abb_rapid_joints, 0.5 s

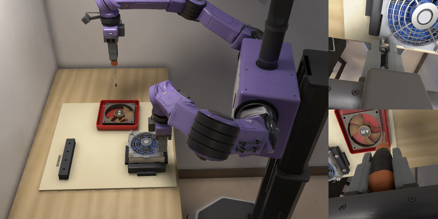R joints 115 16 82 59 -23 -127 -105, 586 -95 264, -1 1 -100, 24 -97 -1, 30. L joints 151 49 37 138 -42 -77 101, 343 182 109, 0 0 -100, 24 -97 0, 13. Torso joints 712. Camera 196 991 948, 14 -76 -64, -98 -19 2
T_ROB_R: MoveAbsJ [115.0,16.2,82.1,58.8,-23.0,-127.4,-105.3], vmax, fine, tool0;
T_ROB_R: g_MoveTo 29.7;
T_ROB_L: MoveAbsJ [151.2,48.7,37.4,137.8,-42.1,-77.1,100.8], vmax, fine, tool0;
T_ROB_L: g_MoveTo 13.0;
Set_torso [711.9];

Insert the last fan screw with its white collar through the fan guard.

T_ROB_R: MoveAbsJ [115.0,16.1,82.1,58.7,-23.0,-127.4,-105.3], vmax, fine, tool0;
T_ROB_R: g_MoveTo 20.2;
T_ROB_L: MoveAbsJ [148.8,47.9,36.4,138.1,-46.0,-74.2,101.1], vmax, fine, tool0;
T_ROB_L: g_MoveTo 9.0;
